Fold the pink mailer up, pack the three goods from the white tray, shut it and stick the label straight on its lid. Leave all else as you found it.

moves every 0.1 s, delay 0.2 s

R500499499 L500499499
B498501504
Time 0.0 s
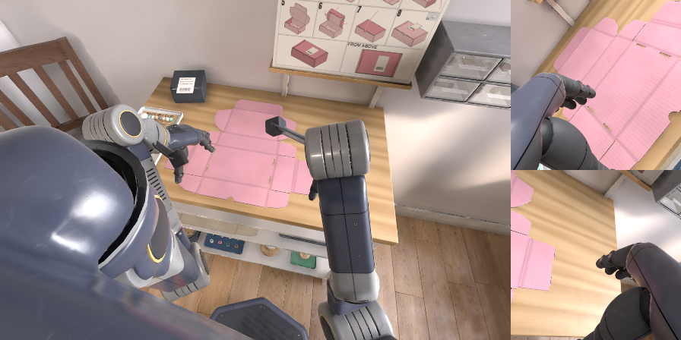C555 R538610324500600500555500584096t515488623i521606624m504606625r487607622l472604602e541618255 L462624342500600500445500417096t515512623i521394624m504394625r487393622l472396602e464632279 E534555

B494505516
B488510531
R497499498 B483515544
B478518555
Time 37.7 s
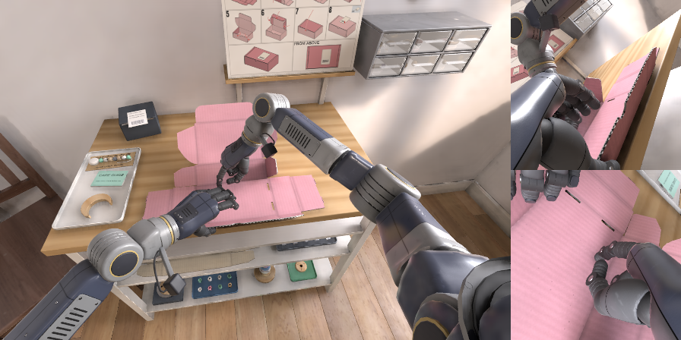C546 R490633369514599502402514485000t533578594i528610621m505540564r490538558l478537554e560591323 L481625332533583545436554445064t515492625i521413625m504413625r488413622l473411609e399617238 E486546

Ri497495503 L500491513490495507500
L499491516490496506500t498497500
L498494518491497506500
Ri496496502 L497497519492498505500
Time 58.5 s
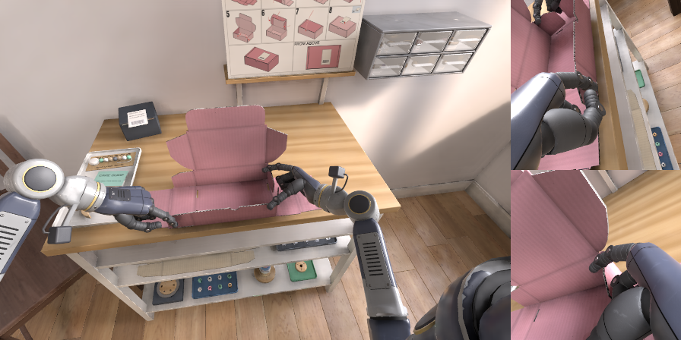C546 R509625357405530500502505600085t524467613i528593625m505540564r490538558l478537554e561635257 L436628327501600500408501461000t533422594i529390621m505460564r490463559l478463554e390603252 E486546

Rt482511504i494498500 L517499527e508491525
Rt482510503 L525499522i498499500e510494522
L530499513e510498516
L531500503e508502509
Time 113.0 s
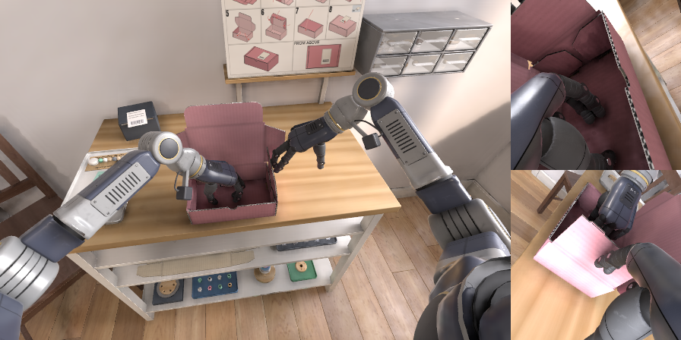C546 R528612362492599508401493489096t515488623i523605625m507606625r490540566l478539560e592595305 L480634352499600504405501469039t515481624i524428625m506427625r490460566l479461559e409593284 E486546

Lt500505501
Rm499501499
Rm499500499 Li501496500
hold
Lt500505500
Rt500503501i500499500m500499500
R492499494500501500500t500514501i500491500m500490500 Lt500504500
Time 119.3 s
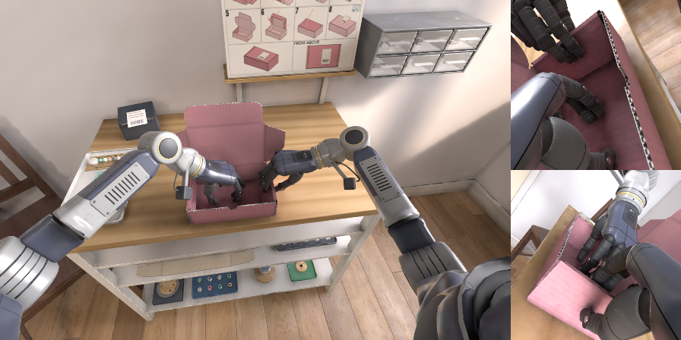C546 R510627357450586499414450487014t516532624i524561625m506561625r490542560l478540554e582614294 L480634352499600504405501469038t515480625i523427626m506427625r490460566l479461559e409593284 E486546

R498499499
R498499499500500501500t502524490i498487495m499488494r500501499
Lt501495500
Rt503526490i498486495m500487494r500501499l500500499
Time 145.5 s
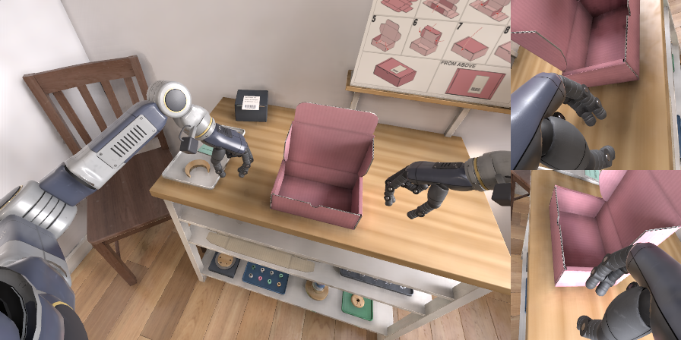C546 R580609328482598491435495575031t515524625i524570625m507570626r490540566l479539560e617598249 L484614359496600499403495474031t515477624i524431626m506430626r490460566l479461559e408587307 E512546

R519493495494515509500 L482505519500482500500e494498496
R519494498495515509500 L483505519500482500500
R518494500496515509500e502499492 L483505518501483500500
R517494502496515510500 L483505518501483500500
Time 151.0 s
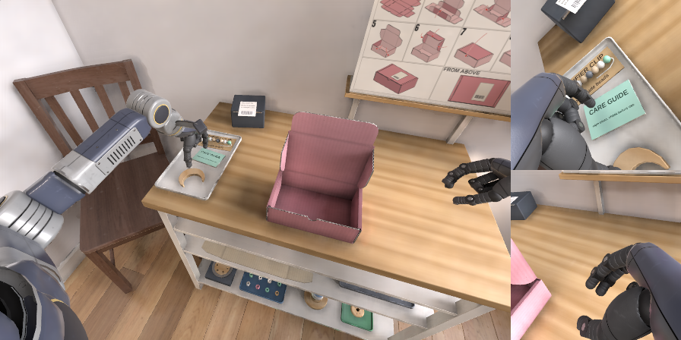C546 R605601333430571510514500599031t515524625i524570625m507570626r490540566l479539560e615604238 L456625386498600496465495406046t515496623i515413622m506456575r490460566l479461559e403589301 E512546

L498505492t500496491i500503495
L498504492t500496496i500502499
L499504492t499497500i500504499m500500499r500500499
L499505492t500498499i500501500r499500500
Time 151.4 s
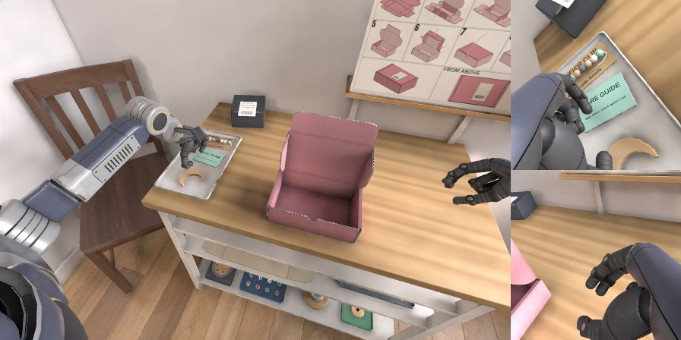C546 R605601333430571510514500599031t515524625i524570625m507570626r490540566l479539560e615604238 L456627383498600496464495407029t516485608i516424608m506456575r490460566l479461559e402591299 E512546

L498505494t500497499i500503499
L499506495t501499499i500498501
L500507496
L500508497
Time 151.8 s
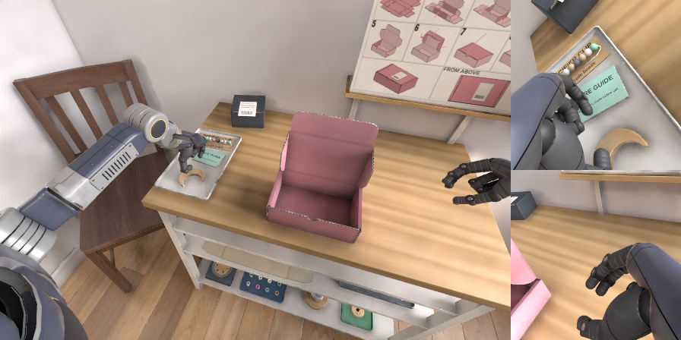C546 R605601333430571510514500599031t515524625i524570625m507570626r490540566l479539560e615604238 L455630381498600496465495407025t516482607i516426607m506456574r490460566l479461559e401593297 E512546

L499508499
L499508499
L499508499e500500500
L500510499
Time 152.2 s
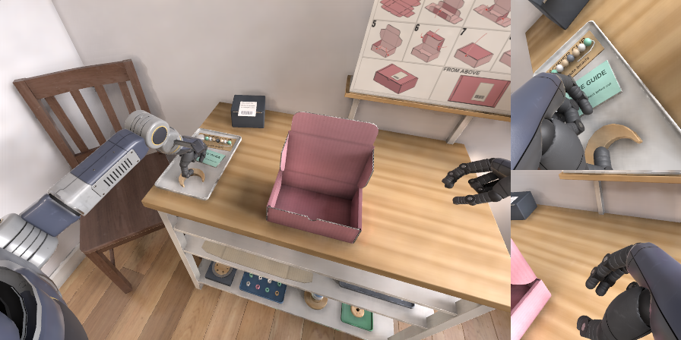C546 R605601333430571510514500599031t515524625i524570625m507570626r490540566l479539560e615604238 L455633380498600496464495407026t517481606i516425608m506456574r490460566l479461559e401595295 E512546

L500511499
L500507499
hold
L499501499
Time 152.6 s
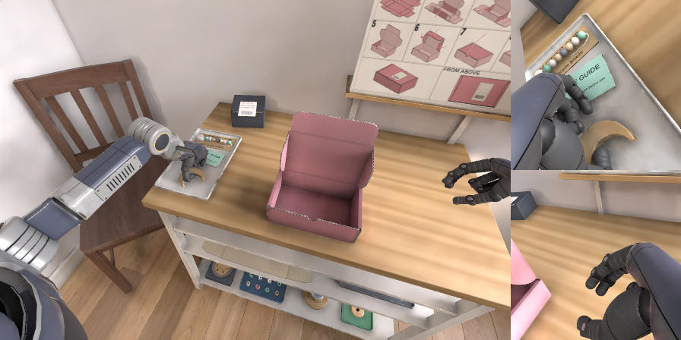C546 R605601333430571510514500599031t515524625i524570625m507570626r490540566l479539560e615604238 L456638379498600495464495407026t517481606i516425608m506456574r490460566l479461559e401596294 E512546

hold
Lt500496500i500504500
Lt500495500i500505500
Li500505500
Li500505500
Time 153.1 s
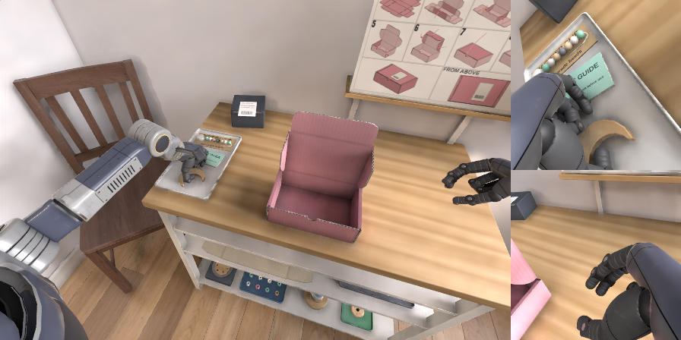C546 R605601333430571510514500599031t515524625i524570625m507570626r490540566l479539560e615604238 L455638380498600496464496407023t517480607i517427608m506456574r490460566l479461559e401597294 E512546

Li501505500
Lt501498500i501505500
Lt501497500i501505500
Li500505500
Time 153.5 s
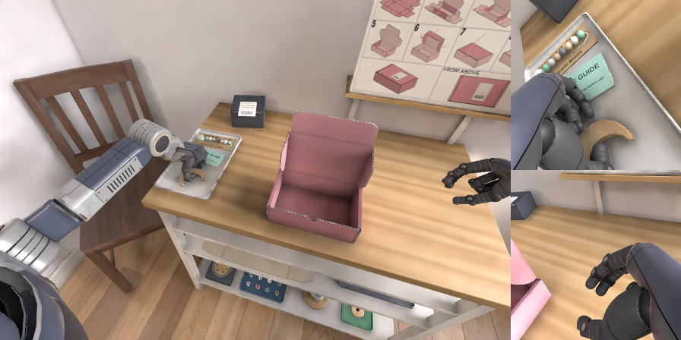C546 R605601333430571510514500599031t515524625i524570625m507570626r490540566l479539560e615604238 L455638380498600496464496407017t517476607i517431608m506456574r490460566l479461559e401597294 E512546

Lt500497500i500505500
Lt500497500i500505500m500500501
Lt500496500i501505500
Lt500500499i500501499
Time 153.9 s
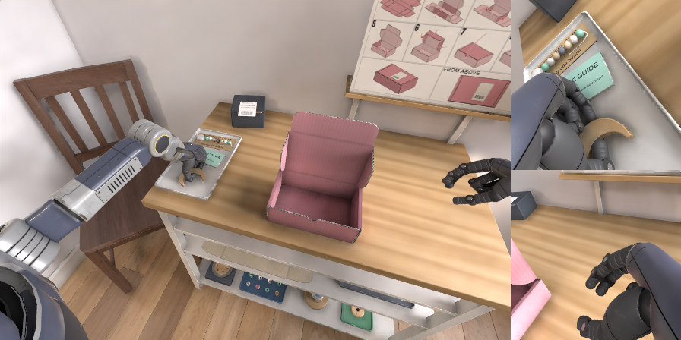C546 R605601333430571510514500599031t515524625i524570625m507570626r490540566l479539560e615604238 L455639380498600496464495407011t517473607i518437608m506457574r490460566l479461559e401597294 E512546

Lt500498498i500503498m500500498r500499498l500500499
Lt501495497i501505497m500500497r501500497l501500497
Lm500500497
Lt500494498i501507498m500500497r500500497l501499497
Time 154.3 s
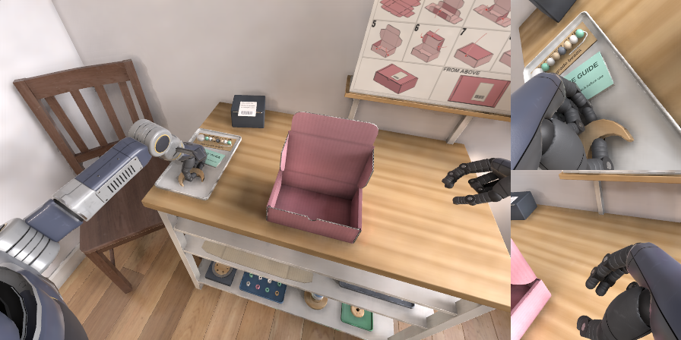C546 R605601333430571510514500599031t515524625i524570625m507570626r490540566l479539560e615604238 L455639379498600495464495407009t517472606i518439607m506457574r490460566l479461559e401597294 E512546

Lm500500497r500500497l501500498
Li501507497m500500497r500500497l500500498
Lm500500497r500500497l500500498
L499499500
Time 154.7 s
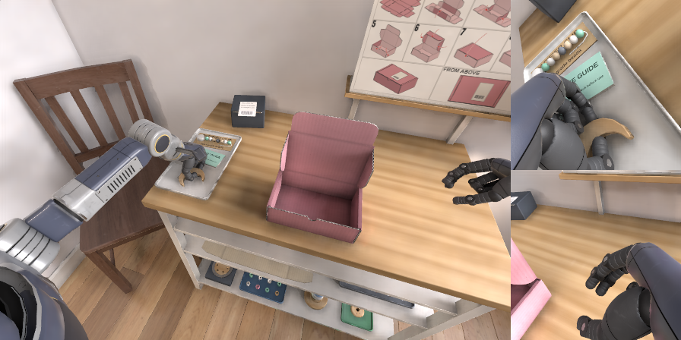C546 R605601333430571510514500599031t515524625i524570625m507570626r490540566l479539560e615604238 L455638380498600496464495407008t518471607i518438608m506457570r490460562l479460556e401597294 E512546

L499496500m500500497r500499497l500499498
L500492499
L500486499m500500497l500499498
L501480498500501500500m500499498r499499499
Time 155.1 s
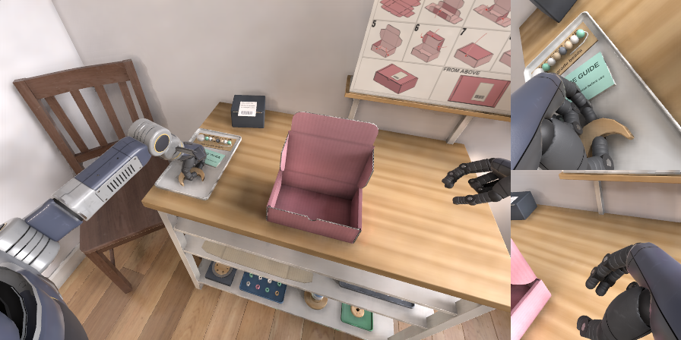C546 R605601333430571510514500599031t515524625i524570625m507570626r490540566l479539560e615604238 L455638380498600495464495407008t518470607i518438608m506456567r491460559l479460553e401596294 E512546

L509470492
L518464485500502500500e499484510
L526470475500505500500m500499499r500498499l500499499e498487507
L531480466499507500500e500494504
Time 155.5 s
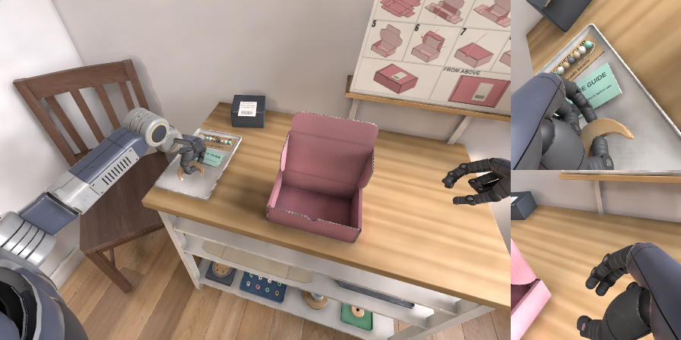C546 R605601333430571510514500599031t515524625i524570625m507570626r490540566l479539560e616604238 L457629378498600496464495407008t518470607i518438608m506456564r490459557l478459551e401593296 E512546

L532485462499507500500e502498503
L533487461500507500500e504498505
L533488461500507500500e506498508
L534488464499506500500e510496513
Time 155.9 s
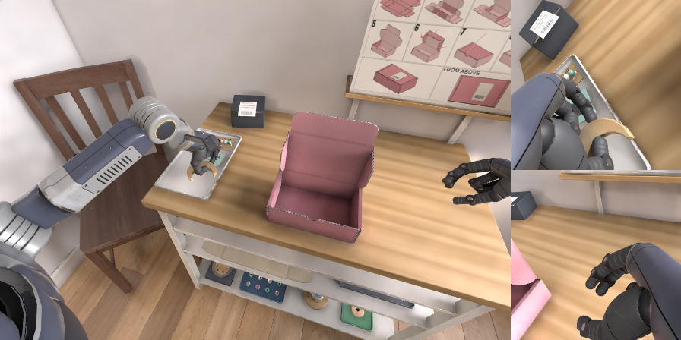C546 R605601333430571510514500599031t515524625i524570625m507570626r490540566l479539560e615604238 L470619365498600496455495411009t518470607i518438608m506455563r490457556l478458551e400590298 E512546

L539491470499505500500e517495519
L544495476e526495525
L547497480e532495528
L549499483500501500500e537494528
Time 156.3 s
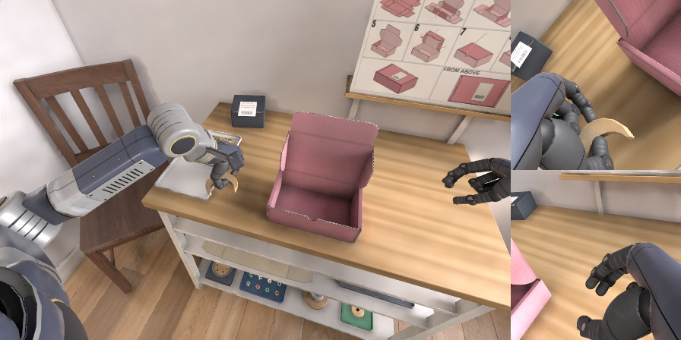C546 R605601333430571510514500599031t515524625i524570625m507570626r490540566l479539560e615604238 L489614348497600496447495415009t518470607i518438608m506455563r490457556l478458551e408588306 E512546

L549500484e540495525
L549499485500500499500e544495522
L548499485e546494519
L548500484e547493516
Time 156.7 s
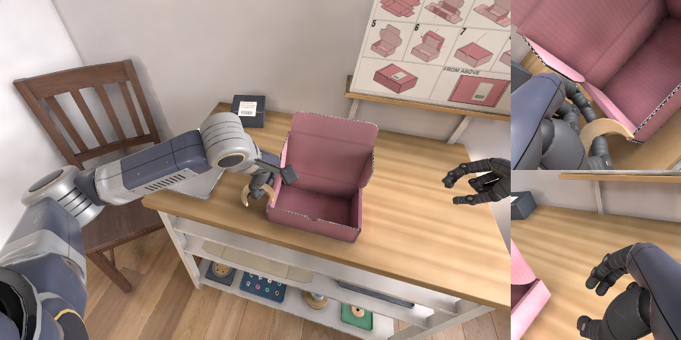C546 R605601333430571510514500599031t515524625i524570625m507570626r490540566l479539560e615604238 L511613341497600496446495416009t518470607i518438608m506455563r490457556l478458551e426585318 E512546

L548500484e549493512
L548499485e550493508
L548501489e549494504
L546504497e544495500
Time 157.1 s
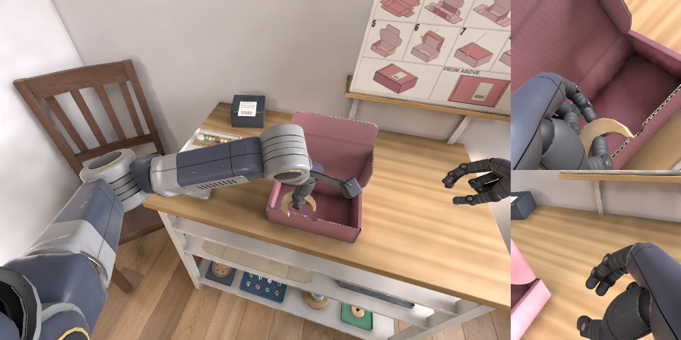C546 R605601333430571510514500599031t515524625i524570625m507570626r490540566l479539560e615604238 L530613335497600495446494416009t518470607i518438608m506455563r490457556l478458551e442582323 E512546

L535509516e530498498
L522513531e516500498
L508510524
L500503508
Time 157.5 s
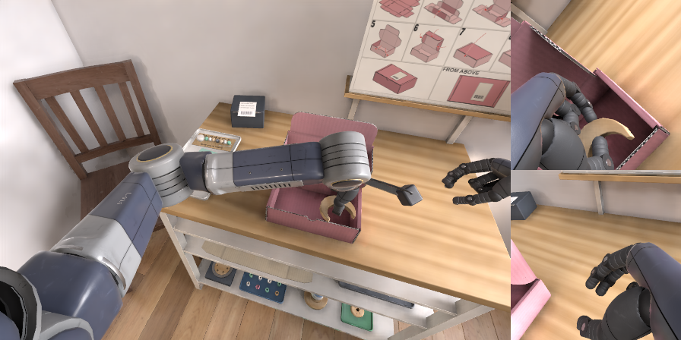C546 R605601333430571510514500599031t515524625i524570625m507570626r490540566l479539560e615604238 L550616336497600495446494416009t518470607i518438608m506455563r490457556l478458551e460580324 E512546

hold
hold
hold
hold
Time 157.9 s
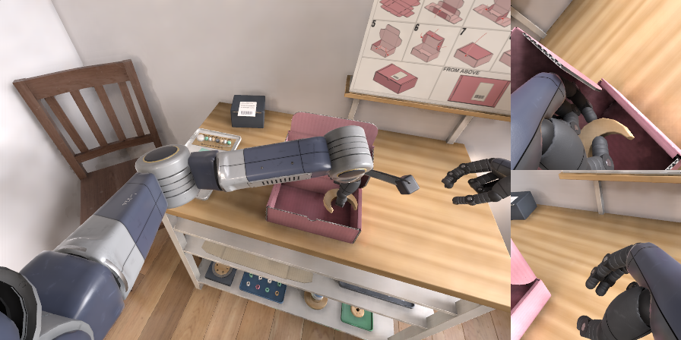C546 R605601333430571510514500599031t515524625i524570625m507570626r490540566l479539560e615604238 L553618342497600495446495416009t518470607i518438608m506455563r490457556l478458551e462580323 E512546

L498499501t498496497
hold
L498499500
hold
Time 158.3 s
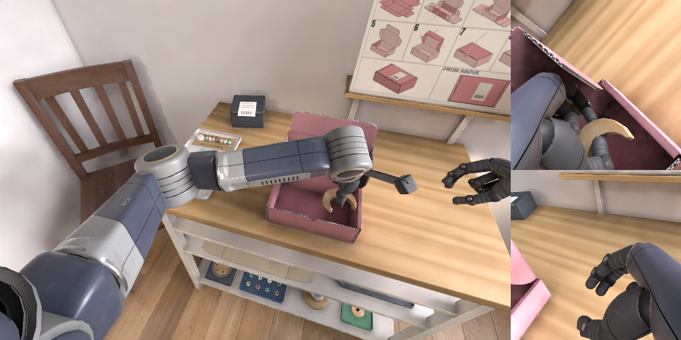C546 R605601333430571510514500599031t515524625i524570625m507570626r490540566l479539560e615604238 L553618342497600496446495416009t518470607i518438608m506455563r490457556l478458551e462580323 E512546

hold
L499511499
L499522499
L499525500
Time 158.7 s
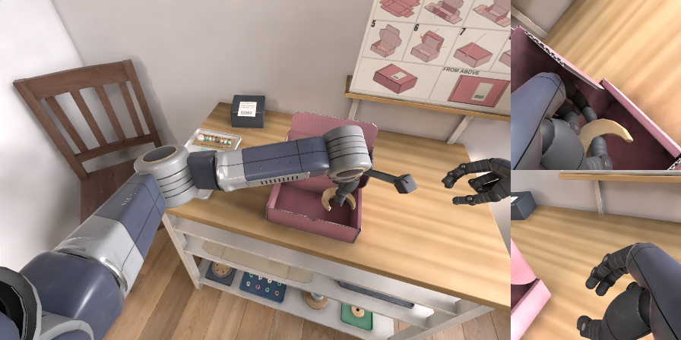C546 R605601333430571510514500599031t515524625i524570625m507570626r490540566l479539560e615604238 L553619342498600496446495416009t517470607i518438608m506455563r490457556l478458551e461580323 E512546

L499524500
L499525499
L499524499e499509497
L499519499
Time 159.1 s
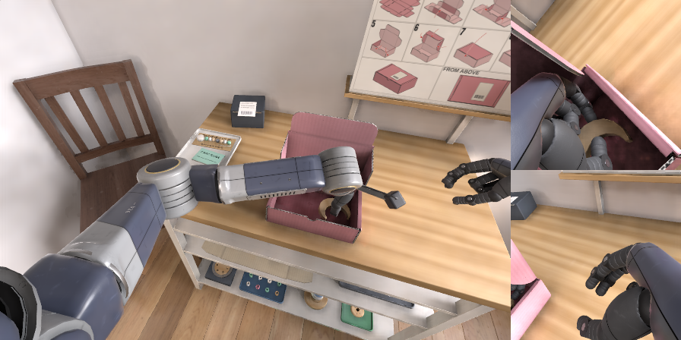C546 R605601333430571510514500599031t515524625i524570625m507570626r490540566l479539560e615604238 L553630342497600495446495416009t517470607i518438608m506455563r490457556l478458551e461586322 E512546

L499513499
L499507499
hold
hold
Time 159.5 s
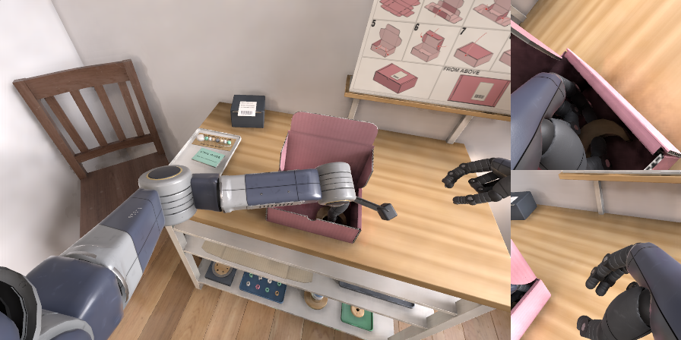C546 R605601333430571510514500599031t515524625i524570625m507570626r490540566l479539560e615604238 L553638342497600496446495416009t517470607i518438608m506455563r490457556l478458551e460590320 E512546

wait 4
L499499499
hold
hold
L499499499t500498499i501504498
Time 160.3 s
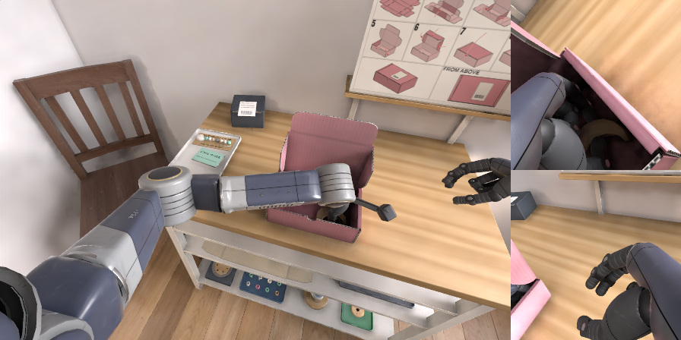C546 R605601333430571510514500599031t515524625i524570625m507570626r490540566l479539560e615604238 L553638342497600496446495416009t517470607i518438608m506455563r490457556l478458551e460590320 E512546

Lt500501500i500501500
Lt500502500i500498500
Lt500503501i500497500
Lt500504501i500496500
Lt499507500i499492499m500501503r500501502l500501501
Lt499509500i498490499m500501506r500503503l501502505
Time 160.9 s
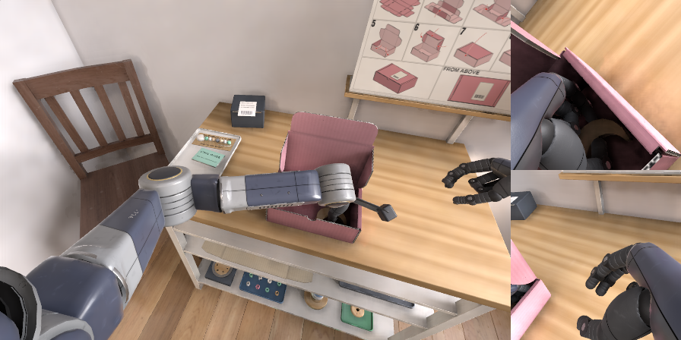C546 R605601333430571510514500599031t515524625i524570625m507570626r490540566l479539560e615604238 L553638342497600496446495416012t517472607i518436608m506455563r490457556l478458551e460590320 E512546

Lr500502506l500501504
Lt500503499m500500506r500501504l501502504
Lm500500505l500501504
Lm500501505r500500502l501501504
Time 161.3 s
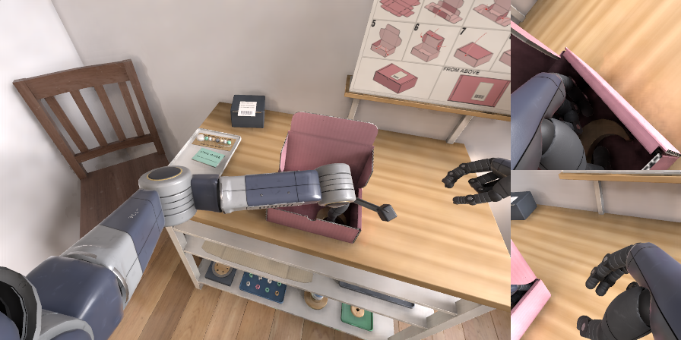C546 R605601333430571510514500599031t515524625i524570625m507570626r490540566l479539560e615604238 L553638342497600496446495416025t516481607i516426608m506456568r490460559l478460554e460590320 E512546

Lr500500502
L499494499r500500502
L499485499r500500502l500500501
L499471498r500500502
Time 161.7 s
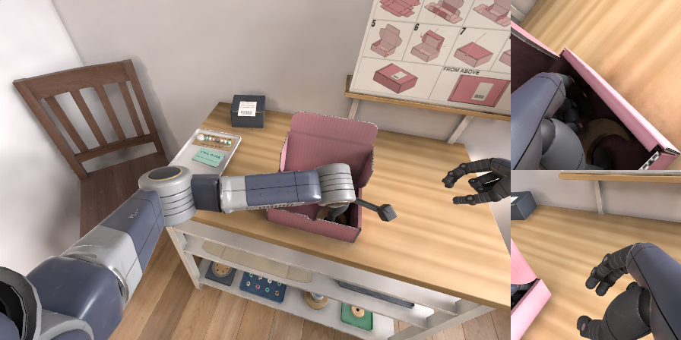C546 R605601333430571510514500599031t515524625i524570625m507570626r490540566l479539560e615604238 L553638342497600496446495416026t516482606i516425608m506457574r490460563l479461559e460590320 E512546

L498457497r500500502e503479507
L492454491e499477508
L482462482
L470475479
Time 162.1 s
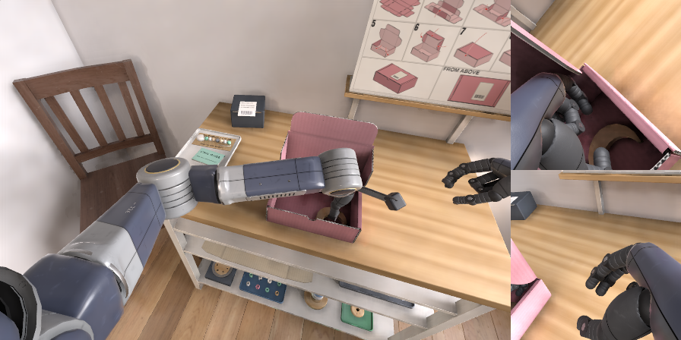C546 R605601333430571510514500599031t515524625i524570625m507570626r490540566l479539560e615604238 L552626342498600496446495416026t516482606i516425608m506457574r490460565l479461560e461585322 E512546

L459488482500499500500
L451497492e459507497
L448500505499498501500e453505495
L448501514499498501500e452505491
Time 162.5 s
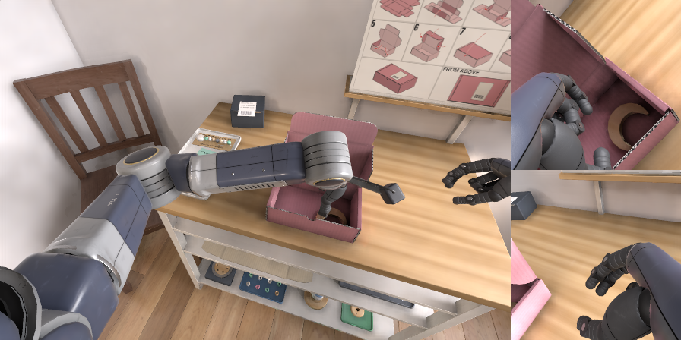C546 R605601333430571510514500599031t515524625i524570625m507570626r490540566l479539560e615604238 L540614334498600496447496415026t516482606i516425608m506457574r490460566l479461560e451582324 E512546

L449502516499498501500e452508486
L449501515500498500500e454507482
L449501515500498500500e455506479
L449501516500497500500e457506476
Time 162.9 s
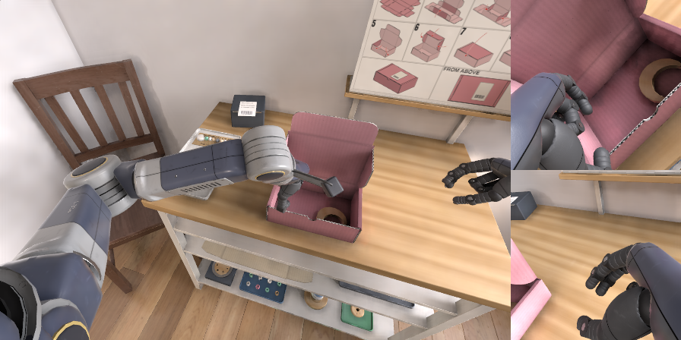C546 R605601333430571510514500599031t515524625i524570625m507570626r490540566l479539560e615604238 L518615338497600496449495414026t516482606i516425608m506457574r490460566l479461560e430585319 E512546

L449501516e462504474
L451501519500498501500
L455502524500498501500
L463504532500498500500
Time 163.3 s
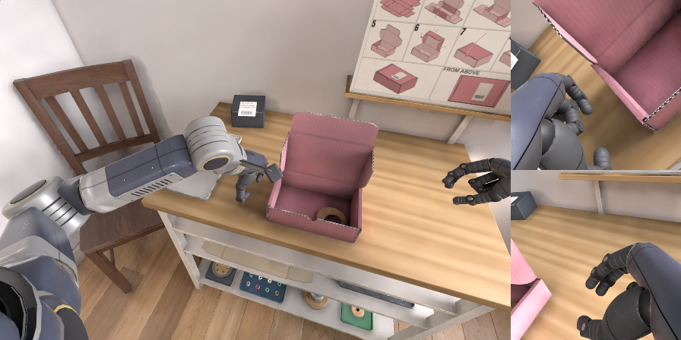C546 R605601333430571510514500599031t515524625i524570625m507570626r490540566l479539560e615604238 L495615346498600496452495412026t516482606i516425608m506457574r490460566l479461560e410588308 E512546

L472506541e494499495
L477507546500499500500e500495503
L478507547500498500500e504494507
L478507547e507495509
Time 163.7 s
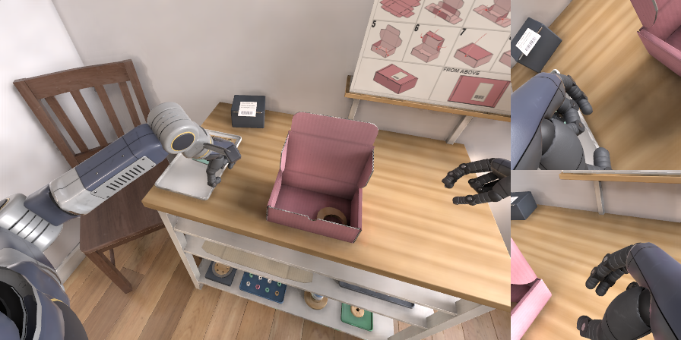C546 R605601333430571510514500599031t515524625i524570625m507570626r490540566l479539560e616604238 L479617360498600495454495411026t516482606i516425608m506457574r490460566l479461560e403589302 E512546

L478507547501499500500e510495511
L478507547e512494513
L479506547501499500500e516492516
L484504535501498500500
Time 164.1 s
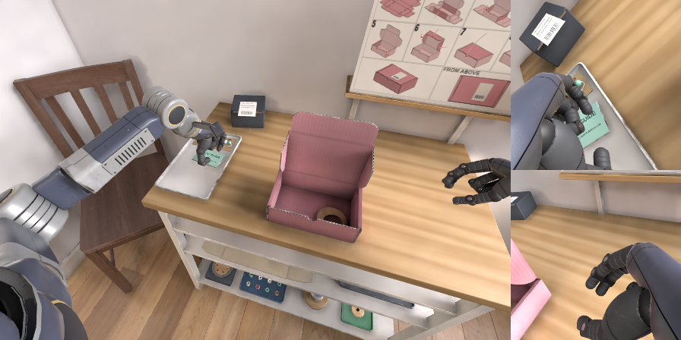C546 R605601333430571510514500599031t515524625i524570625m507570626r490540566l479539560e615604238 L469621381498600494456494410026t516482606i516425608m506457574r490460566l479461560e406586305 E512546

L493502515
L499500502
hold
L500499499
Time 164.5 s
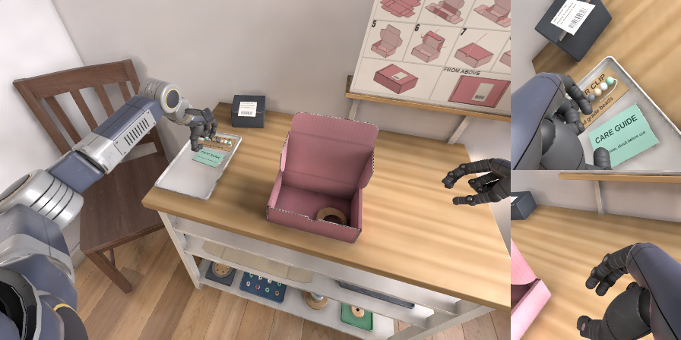C546 R605601333430571510514500599031t515524625i524570625m507570626r490540566l479539560e615604238 L462623396498600494458494410026t516482606i516425608m506457574r490460566l479461560e411584310 E512546

L500505500t499507506i499492508
L500516500t499511511i499492510
L500524499500499500500t499509510
L500526499i500496504
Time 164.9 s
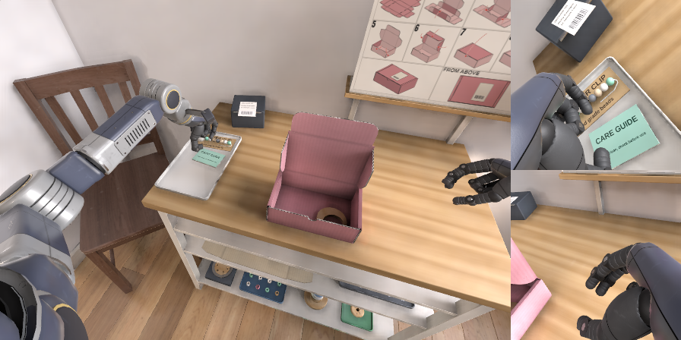C546 R605601333430571510514500599031t515524625i524570625m507570626r490540566l479539560e615604238 L462624396498600495458495409028t516483608i516423610m506457574r490460566l479461560e411584310 E512546

L500522499t499501502
L500517499
L500511499t500501500
Lt501500500
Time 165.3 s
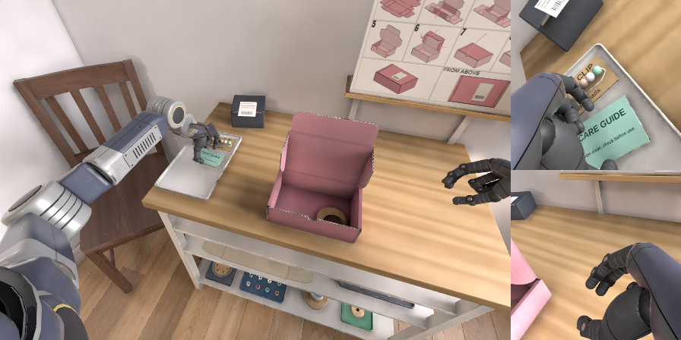C546 R605601333430571510514500599031t515524625i524570625m507570626r490540566l479539560e615604238 L462635397498600495459495409041t515492618i515415618m506457574r490460566l479461560e412590308 E512546

hold
Li500498502
hold
Li501496502
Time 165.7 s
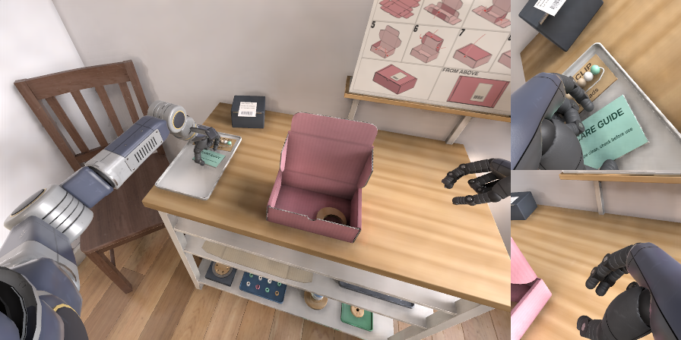C546 R605601333430571510514500599031t515524625i524570625m507570626r490540566l479539560e615604239 L462636397499600497459497409041t515492618i515416618m506457574r490460566l479461560e412591309 E512546

Lt500495493i501503493
Lt500495492
Lt500496493i500505493
Lt500498497i500501500
Lt500498502i500504501m500500499r500500499l500500499
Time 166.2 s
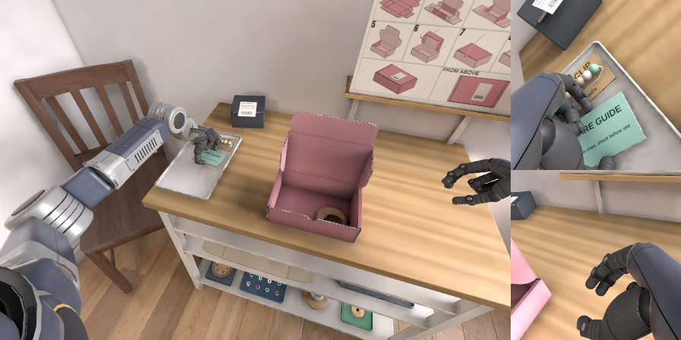C546 R605601333430571510514500599031t515524625i524570625m507570626r490540566l479539560e615604238 L462637397499600496459496409036t515488613i516418612m506457574r490460566l479461560e413591308 E512546

Lt500497503i501505502m500500497r500500497l500500498
Ll501500497
Lt500496499i501505498m500500497r500500497
Lm500500497r500500497l501499498
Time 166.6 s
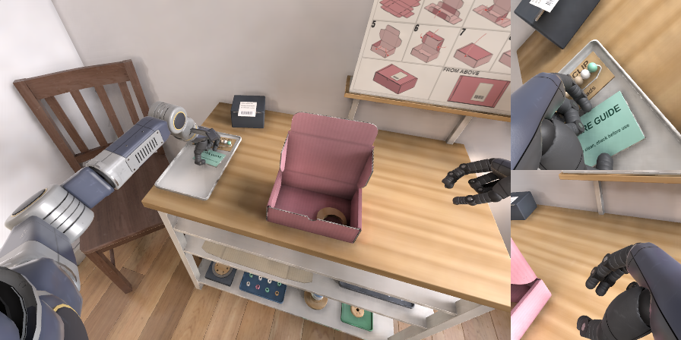C546 R605601333430571510514500599031t515524625i524570625m507570626r490540566l479539560e615604238 L462637397498600496459495409033t515486612i515419612m506457573r490460565l478461559e413591308 E512546

Li500505498m500500497l500499498
hold
L499500498t500496500m500499498r500499499l500499499
L499496498e498495502
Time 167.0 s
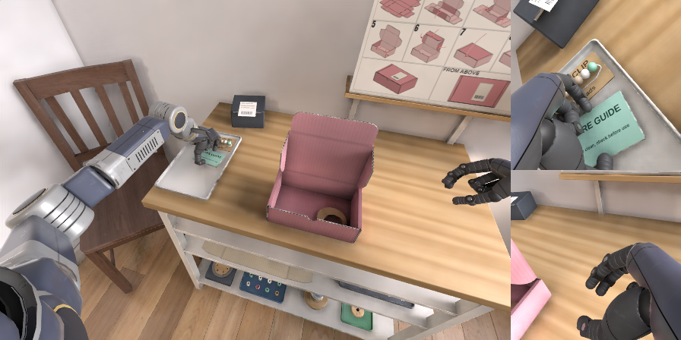C546 R605601333430571510514500599031t515524625i524570625m507570626r490540566l479539560e615604238 L462637397498600495459495409033t515487611i515420611m506457568r490460561l479460555e413591308 E512546

L499490499
L499483500
L503475495t500494499i501505499m500500499r499499498l500500499
L510466487500501500500
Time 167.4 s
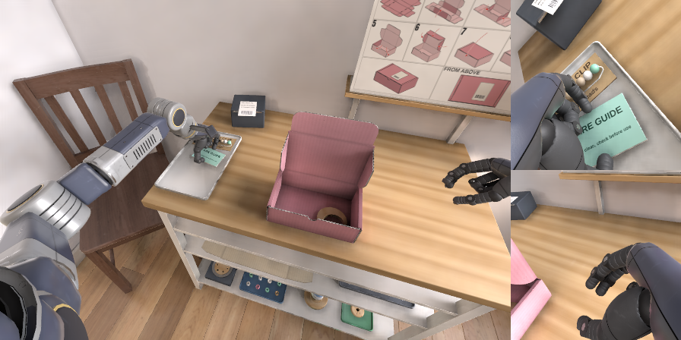C546 R605601333430571510514500599031t515524625i524570625m507570626r490540566l479539560e615604238 L462634396498600495459495409034t515487611i515421611m506456567r490459560l479459555e412589308 E512546

L515467476500503500500t500492499i501507499m500500497r500499497l500499498
L517478464500504500500e488496493
L518487457500505500500e487500490
L518490454499505500500i501507498m500499499r500499498l500500498e489503489
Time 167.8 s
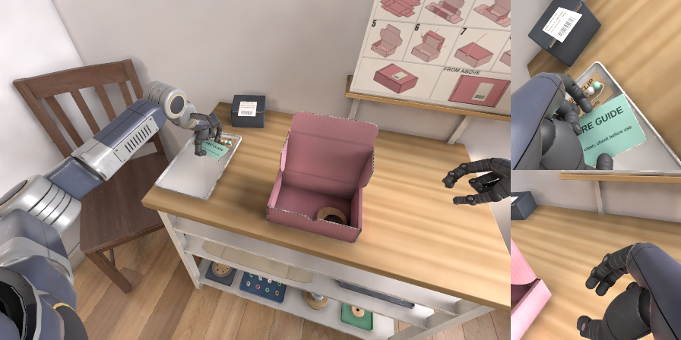C546 R605601333430571510514500599031t515524625i524570625m507570626r490540566l479539560e615604238 L467621389498600496456495410033t515487611i516420611m506456565r490458558l478459553e409586308 E512546

L518491453499505500500e491504490
L519491454499506500500e493503492
L519491454499506500500e496503495
L520491454499505500500e498502497
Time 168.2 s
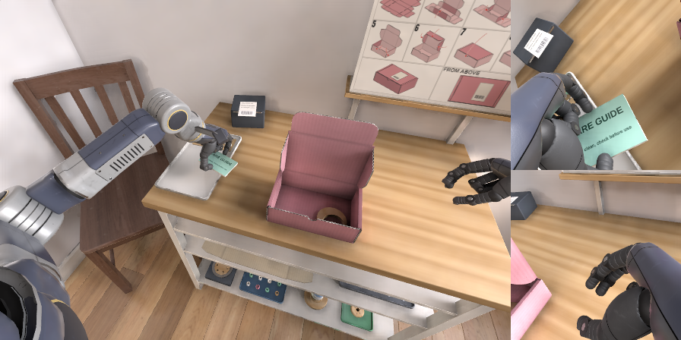C546 R605601333430571510514500599031t515524625i524570625m507570626r490540566l479539560e615604238 L475617369497600496449495414034t515487612i516420611m506455563r490457556l478458551e404586303 E512546

L525493459499504500500e504500504
L534495467499503500500e514496515
L541497475499502500500
L545498481
